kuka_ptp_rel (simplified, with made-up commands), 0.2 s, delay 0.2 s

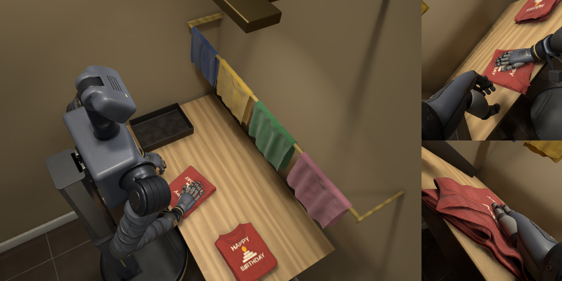R joints -28 -3 -13 78 -40 16 24, 311 -41 750, 43 21 -88, 80 37 48, 29, tips 55 104 74, 27 143 97, 5 154 102, -17 145 97, -40 123 85. L joints -14 47 -63 134 -24 -62 55, 212 104 914, 1 -1 -100, -91 42 -1, 31, tips 14 -24 124, 21 -70 125, 4 -70 125, -13 -71 122, -27 -72 109. Torso joints 881. Base. Camera -44 -658 2248, 36 47 -81, 83 -56 4

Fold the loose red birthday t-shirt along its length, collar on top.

R: GRIP(29.2)
L: PTP_REL {A1 0.05, A2 -0.04, A3 0.00, A4 -0.02, A5 0.07, A6 -0.04, A7 -0.04}
L: GRIP(30.8)
